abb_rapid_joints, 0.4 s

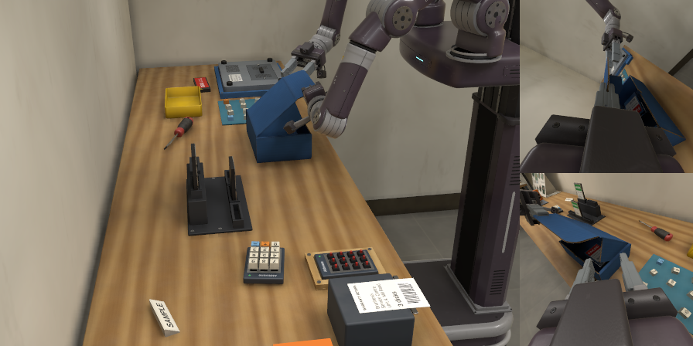R joints 26 16 82 70 -79 -66 10, 457 -161 976, 62 70 -36, 76 -65 5, 49. L joints 17 47 65 42 -104 -97 -46, 448 83 1002, 3 -100 0, -33 -1 -94, 2. Torso joints 794. Base. Camera 715 1567 1496, -8 -90 -44, -100 10 -2
T_ROB_R: MoveAbsJ [26.2,15.7,82.1,70.0,-79.3,-66.0,9.6], vmax, fine, tool0;
T_ROB_R: g_MoveTo 49.4;
T_ROB_L: MoveAbsJ [17.3,47.2,65.4,41.9,-103.9,-96.6,-45.9], vmax, fine, tool0;
T_ROB_L: g_MoveTo 1.9;
Set_torso [794.5];
Set_base [0.0,0.0,0.0];

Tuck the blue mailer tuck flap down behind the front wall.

T_ROB_R: MoveAbsJ [18.7,13.7,66.8,71.8,-106.7,-53.1,25.0], vmax, fine, tool0;
T_ROB_R: g_MoveTo 66.1;
T_ROB_L: MoveAbsJ [17.4,50.3,68.9,35.5,-103.7,-96.3,-71.1], vmax, fine, tool0;
T_ROB_L: g_MoveTo 0.3;
Set_base [0.0,0.1,0.0];
